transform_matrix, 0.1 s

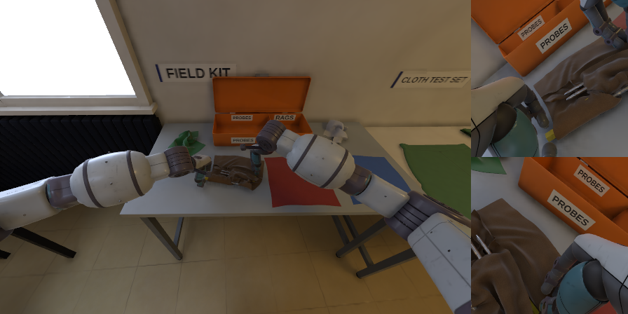R 712 -96 847, -24 -3 -97, 97 9 -24, 6, tips 21 45 153, 30 71 155, 6 71 155. L 672 139 832, -1 1 -100, -98 21 1, 14, tips 24 -35 134, 26 -82 135, 9 -55 93. Base. Head 0 45. Camera 196 0 1448, 71 0 -71, 0 -100 0
right matrix: -0.098 0.966 -0.241 0.712 0.995 0.094 -0.027 -0.096 -0.003 -0.242 -0.970 0.847; gripper: 0.006; thumb: 0.021 0.045 0.153; index: 0.030 0.071 0.155; middle: 0.006 0.071 0.155
left matrix: -0.209 -0.978 -0.010 0.672 -0.978 0.209 0.006 0.139 -0.004 0.011 -1.000 0.832; gripper: 0.014; thumb: 0.024 -0.035 0.134; index: 0.026 -0.082 0.135; middle: 0.009 -0.055 0.093
base: 0.000 0.000 0.000
head: 0.001 0.786

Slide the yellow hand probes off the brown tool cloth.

right matrix: -0.089 0.966 -0.241 0.712 0.996 0.087 -0.016 -0.096 0.005 -0.242 -0.970 0.844; thumb: 0.021 0.045 0.154
left thumb: 0.024 -0.034 0.134; index: 0.026 -0.083 0.136; middle: 0.009 -0.055 0.094
